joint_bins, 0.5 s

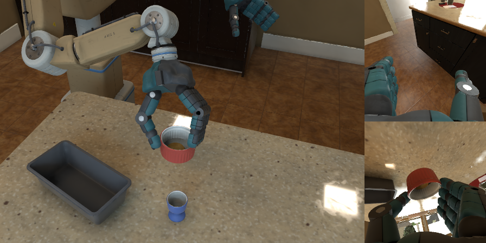R joints 23 46 95 15 -98 -6, 575 -582 163, 33 -50 -80, 94 20 26, 73, tips 0 -52 180, 43 47 184, 14 47 184, -14 47 184, -43 47 184. L joints 11 30 94 63 -56 50, 627 261 81, 66 -51 -55, -62 -78 -2, 156, tips 0 97 180, 43 -93 183, 14 -93 183, -14 -93 183, -43 -93 183. Torso joints 638. Camera 772 -1182 741, -22 73 -64, 95 31 2

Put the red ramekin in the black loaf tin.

90 170 155 158 110 196 95 128 128 128 128 128 128 128 128 128 128 128 128 128 128 128 128 128 127 128 128 128 255 128 128 128 128 128 128 128 128 128 128 128 128 128 128 128 128
